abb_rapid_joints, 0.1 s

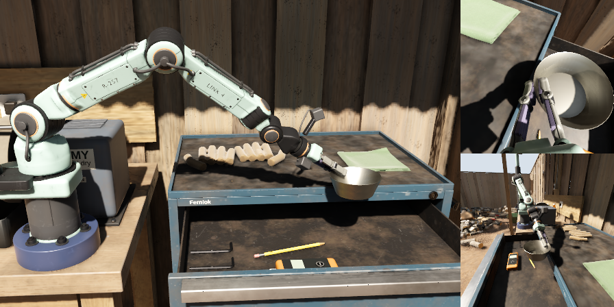R joints 102 58 25 82 3 -13 131, 68 -620 1017, 19 -81 -56, -82 -44 36, 5. Camera -802 -338 1371, 94 -4 -33, -5 -100 -1
MoveAbsJ [101.6,58.2,25.2,82.4,3.5,-12.7,131.2], vmax, fine, tool0;
g_MoveTo 4.7;

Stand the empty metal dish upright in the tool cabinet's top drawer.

MoveAbsJ [104.1,64.7,22.7,79.0,0.2,-15.3,129.2], vmax, fine, tool0;
g_MoveTo 0.1;
